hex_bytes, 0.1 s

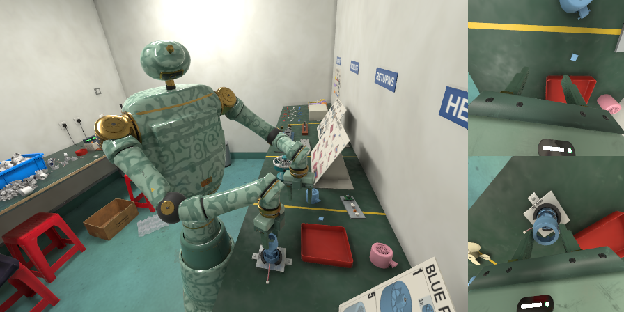R 49 566 526, -3 100 2, 65 1 76, 50. L 201 560 715, 3 100 -1, 89 -3 -46, 66. Base. Camera 669, -6 42 91, 99 13 0

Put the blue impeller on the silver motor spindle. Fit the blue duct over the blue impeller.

7F78048098008008008E491883E80D81B7F97CB670800800800
